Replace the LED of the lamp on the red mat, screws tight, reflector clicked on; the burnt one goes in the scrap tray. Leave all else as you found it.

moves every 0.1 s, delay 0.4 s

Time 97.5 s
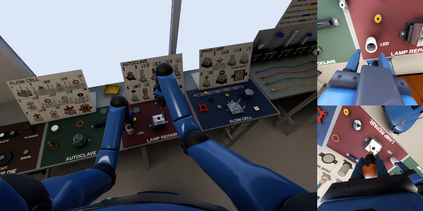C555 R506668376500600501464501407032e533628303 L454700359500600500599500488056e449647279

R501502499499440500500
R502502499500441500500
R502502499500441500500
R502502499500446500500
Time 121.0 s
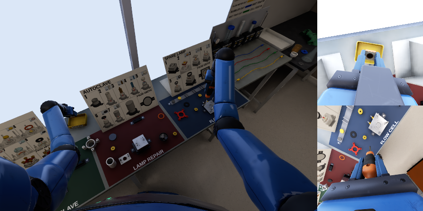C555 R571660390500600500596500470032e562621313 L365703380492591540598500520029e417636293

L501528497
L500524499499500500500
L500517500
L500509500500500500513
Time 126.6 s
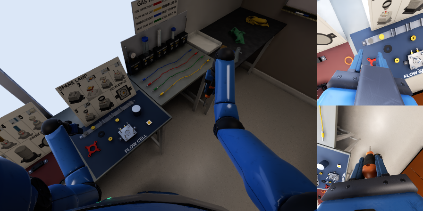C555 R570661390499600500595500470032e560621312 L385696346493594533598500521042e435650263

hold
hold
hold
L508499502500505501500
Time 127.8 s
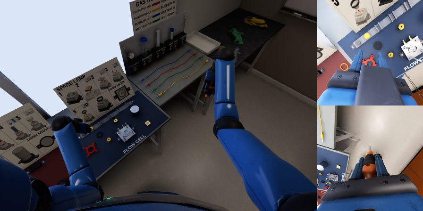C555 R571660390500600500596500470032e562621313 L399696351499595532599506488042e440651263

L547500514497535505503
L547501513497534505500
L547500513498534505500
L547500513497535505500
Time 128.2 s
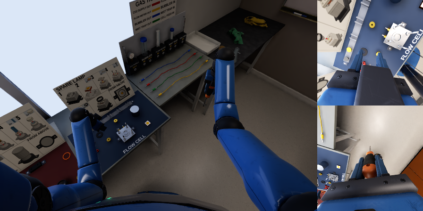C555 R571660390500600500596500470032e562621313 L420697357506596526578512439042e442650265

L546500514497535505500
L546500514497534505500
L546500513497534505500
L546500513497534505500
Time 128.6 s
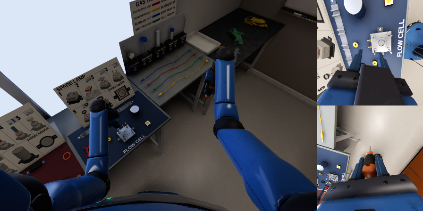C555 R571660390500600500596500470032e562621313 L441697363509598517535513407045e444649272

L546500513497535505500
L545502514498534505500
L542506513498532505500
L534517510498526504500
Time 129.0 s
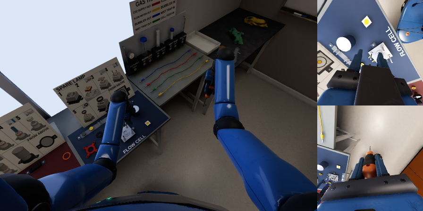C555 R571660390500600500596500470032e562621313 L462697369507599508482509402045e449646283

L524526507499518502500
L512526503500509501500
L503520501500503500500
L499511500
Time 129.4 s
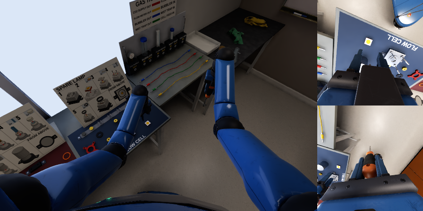C555 R571660390500600500596500470032e562621313 L481700375501600501436502423045e458640295

L499503500
hold
hold
L496507499
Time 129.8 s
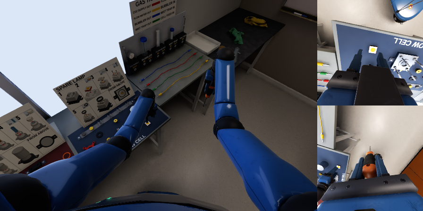C555 R571660390500600500596500470032e562621313 L486710376500600499427499432045e462635301

L492515498500499500500
L491521498
L492524499501499500500
L495522499
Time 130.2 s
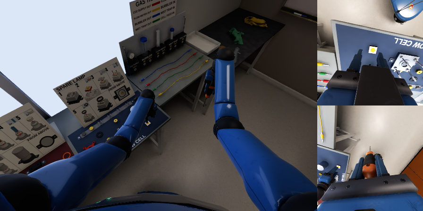C555 R571660390500600500596500470032e562621313 L486711376500600500427500432045e462635302

L499517499
L501509500
hold
hold
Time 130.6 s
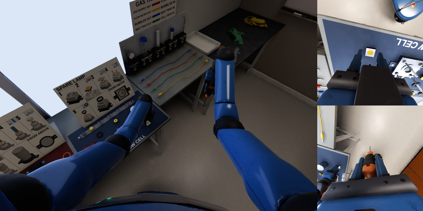C555 R571660390500600500596500470032e562621313 L482721375500600500428500431045e462635303

L499499499500500500496
hold
L500500500
hold
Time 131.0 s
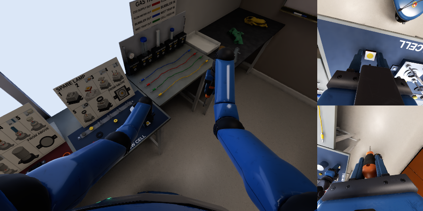C555 R571660390500600500596500470032e562621313 L482724375500600500428500431045e462633305

L500500500500500500496
L500499500500500500496
L500499500500500500496
L500499500500500500496
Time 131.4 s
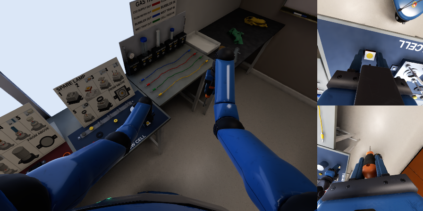C555 R571660390500600500596500470032e562621313 L482724375500600500428500431041e462633305

L500500499500500500496
L500500499500500500496
L500500500500500500496
hold
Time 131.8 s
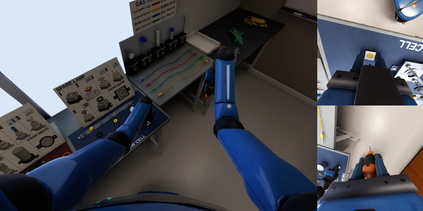C555 R571660390500600500596500470032e562621313 L482724375500600500428500431033e462633305

hold
L500500500500500500496
hold
hold
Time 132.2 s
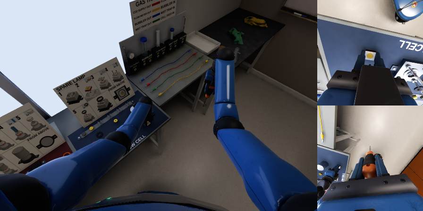C555 R571660390500600500596500470032e562621313 L482724375500600500428500431030e462633305

L500491499
L500480500
L500469500
L500461499
L499458498
L500459499
L500467500
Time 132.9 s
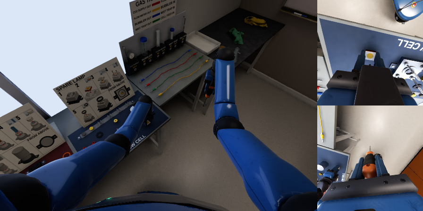C555 R571660390500600500596500470032e562621313 L482720375500600500428500431029e461635302

L500477500
L500488500
hold
hold
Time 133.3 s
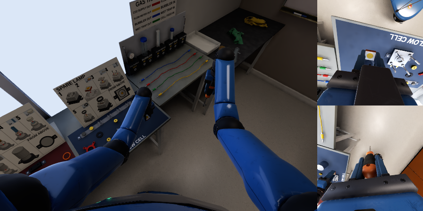C555 R571660390500600500596500470032e562621313 L482703375500600501428500431029e460638298

hold
B499501501
B497504503
B494509506
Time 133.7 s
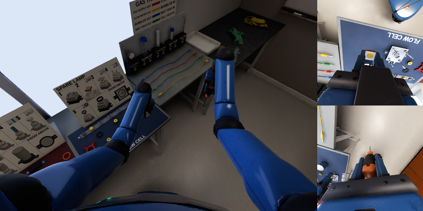C555 R571660390500600500596500470032e562621313 L482696375500600500428500431029e460638298

B490514509
B487518512
B484522515
B481526518
B478529521
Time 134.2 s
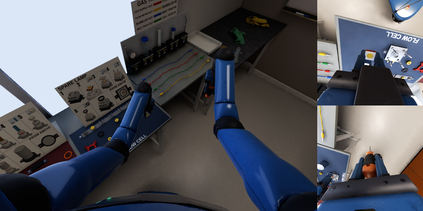C555 R570661390499600500595500470032e561621312 L482697375499600500428499431029e459638298

B476532523
B474535525
L499499499 B471538527
B469540529
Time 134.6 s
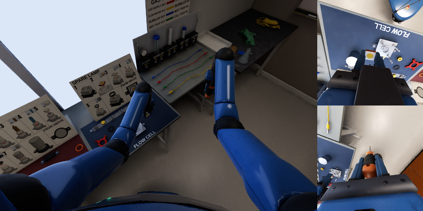C555 R571660390500600500596500470032e562621313 L482696375500600500428500431029e460638298

B468542530
B467543531
B466544532
B466545532
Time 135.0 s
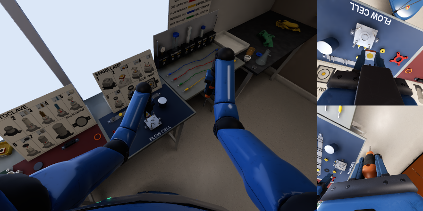C555 R571660390500600500596500470032e561621312 L482697375500600500428500431029e459638298

B466545532
B466545532
B467544532
B468543531
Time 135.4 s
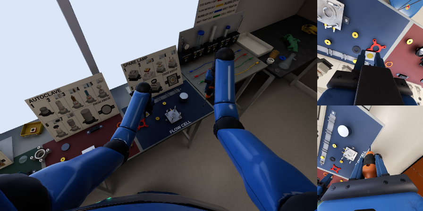C555 R571660390500600500596500470032e562621313 L482697375500600500428500431029e460638298

B469541530
B470539528
B472537526
B475534524
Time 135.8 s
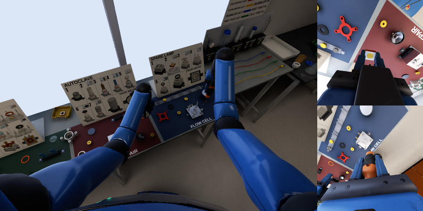C555 R571660390500600500596500470032e562621313 L482696375500600500428500431029e460638298

B478531522
B480527519
B482523516
B486519514
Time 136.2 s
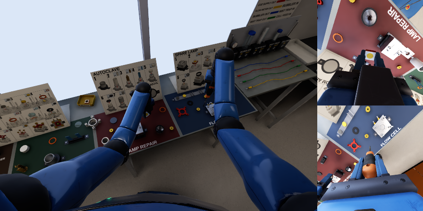C555 R571660390500600500596500470032e563621313 L482696375500600500428500431029e461638298

B489515511
B492511508
B495507504
hold
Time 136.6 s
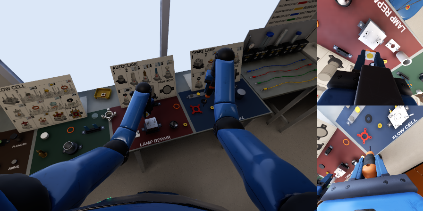C555 R571660390500600500596500470032e563621313 L483696375500600500428500431029e461638298

hold
L504500500500495500500
L507499500500490500500
L511499499500483500500
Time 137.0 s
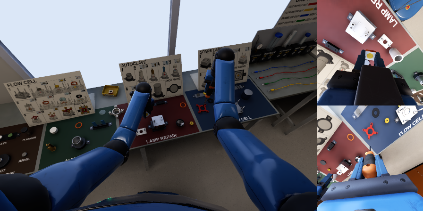C555 R571660390500600500596500470032e563621313 L482696375500600500428500431029e461638299

L514499499500476500500
L517499499500471500500
L520499499500468500500
L521500499500466500500
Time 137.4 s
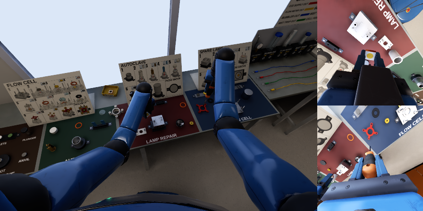C555 R571660390500600500595500470032e562621312 L483696375500600500433500426029e460637298

L521500500500466500500
L518503500500470500500
L515506499500474500500
L510511499500483500500
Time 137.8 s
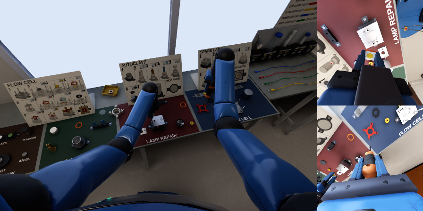C555 R571660390500600500596500470032e562621313 L491696375500600500470500405029e464636300

L505513499500492500500
L501509500501497499500
hold
L499499500500500500500
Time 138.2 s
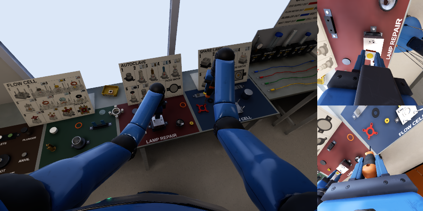C555 R571660390500600500596500470032e562621313 L499698375499600500516500401029e468634302

L500499499
hold
hold
hold
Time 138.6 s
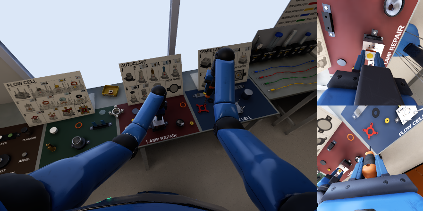C555 R571660390500600500596500470032e562621313 L500702375500600500523500403029e469633302

L499499500
hold
hold
L500499499
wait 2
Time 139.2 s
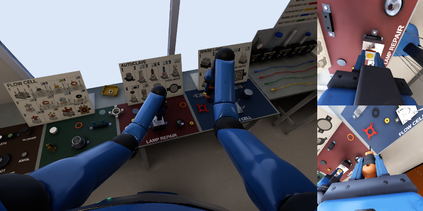C555 R571660390500600500596500470032e562621313 L500702375500600500523500403029e469633302

L499504497499499498500
L499507494497499495500
L499509493497500494500
L499508494497500494500
L499504496
hold
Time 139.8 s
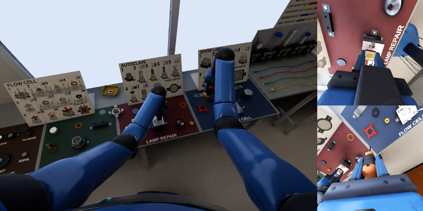C555 R571660390500600500596500470032e562621313 L500703374501600499524499403029e468633302

hold
L501502500
L500504500
L500503500
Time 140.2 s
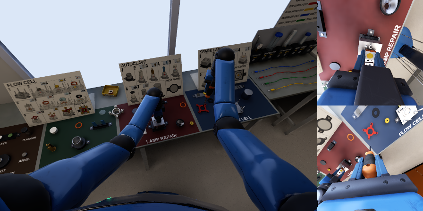C555 R571660390500600500596500470032e562621313 L500706372508600495524493403029e466634301

L500501500
L499500500
L498500500
L497500501
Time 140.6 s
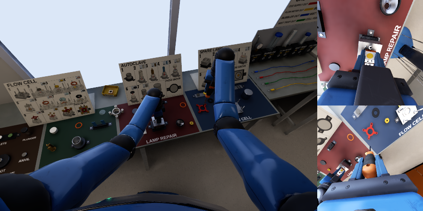C555 R571660390500600500596500470032e562621313 L500707372508600495524493403029e466634302

hold
L498500500502500502500
L499501500503500505500
L499501500503500506500
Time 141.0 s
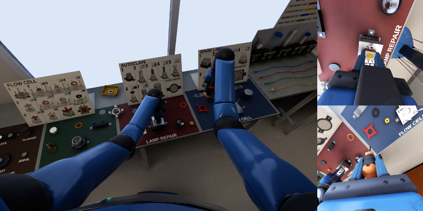C555 R571660390500600500596500470032e562621313 L500707372508600495524493403029e466634302

L500501499503500505500
L500501499502500503500
L500500499
hold
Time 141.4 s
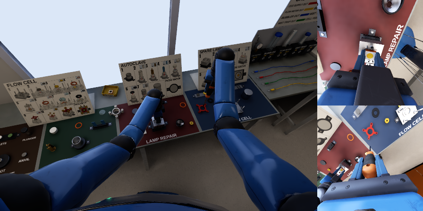C555 R571660390500600500596500470032e562621313 L499708373505600497524496403029e466634301

hold
L500500499500500500513
hold
hold
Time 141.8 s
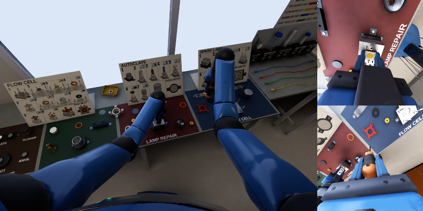C555 R571660390500600500596500470032e562621313 L499708372500600500524500403029e468635300

hold
hold
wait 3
L500492500
L497484499500500500503
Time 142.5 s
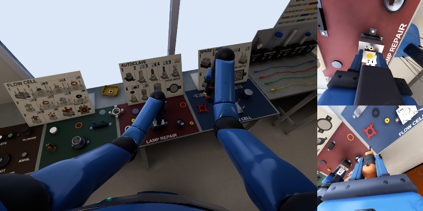C555 R571660390500600500596500470032e562621313 L499708372500600500524500403042e468635300

L488480495
L478480489500500500508
L467487485
L460497482500500500510
L459505481
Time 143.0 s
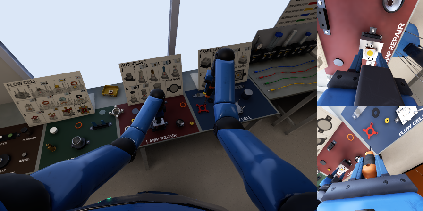C555 R571660390500600500596500470032e562621313 L498704372500600500524500403042e467635299

L462511482
L472520487
L483527492500500501503
L491525496
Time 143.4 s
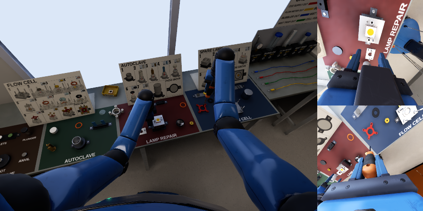C555 R571660390500600500596500470032e562621313 L484700365501600501524500403053e460642290

L497518498
L499509499
L500502500
hold
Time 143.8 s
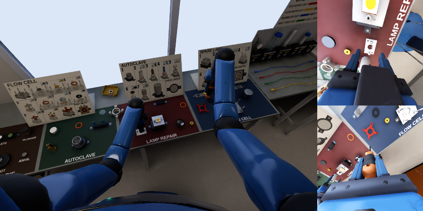C555 R571660390500600500596500470032e562621313 L473709361500600500524500403056e454646283

hold
L500506499
L500514499
L500519500
L500521500
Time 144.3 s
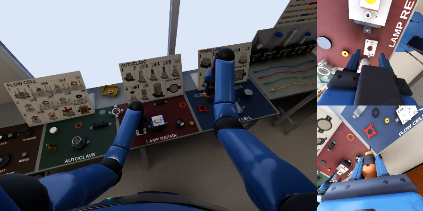C555 R571660390500600500596500470032e562621313 L472713360500600500524500403056e454646283

L500519500
L500515500500500499500
L500508500
L500502499500500500500
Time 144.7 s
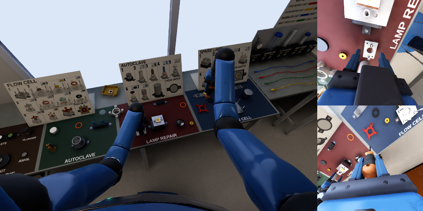C555 R571660390500600500596500470032e562621313 L472718360500600500524500403056e454646284

hold
L500500499500500500496
hold
hold
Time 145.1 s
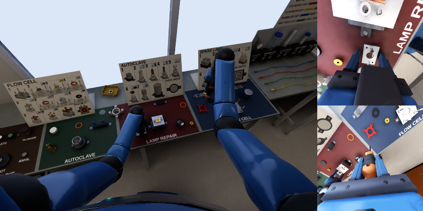C555 R571660390500600500596500470032e562621313 L472725360501600500524500403056e454645285

L500499500500500500496
hold
L500499500500500500496
hold
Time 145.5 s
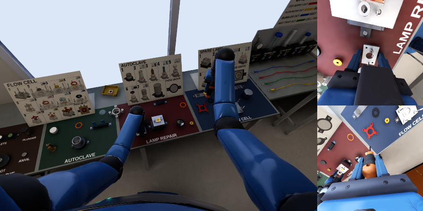C555 R571660390500600500596500470032e562621313 L472725360501600500524500403052e454645285

L500500500500500500496
hold
L500500499500500500496
hold
